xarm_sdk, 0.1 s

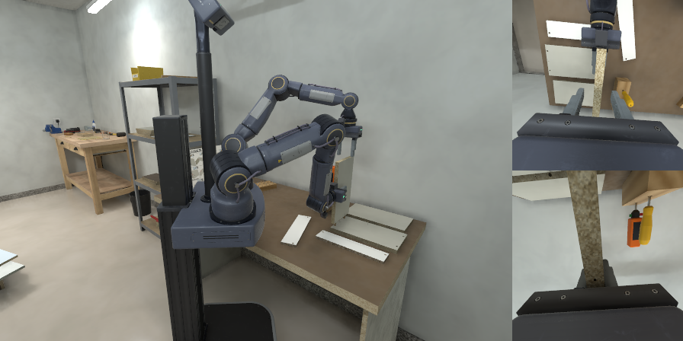R 544 135 193, 70 72 0, -72 70 0, 17. L 552 141 354, 0 0 -100, -71 70 0, 50. Base. Camera 112 -964 597, 4 96 -27, 100 -4 -1
right.set_servo_cartesian([544.5, 135.1, 193.2, -126.5, 89.9, -80.7])
right.set_gripper_position(130)
left.set_servo_cartesian([551.7, 141.3, 353.6, -179.9, 0.2, -134.5])
left.set_gripper_position(387)
base.move(0.0, 0.0, 0.0)

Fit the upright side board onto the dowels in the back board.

right.set_servo_cartesian([544.7, 134.2, 189.8, -35.4, 89.8, 10.5])
right.set_gripper_position(2)
base.move(0.0, -0.1, 0.0)
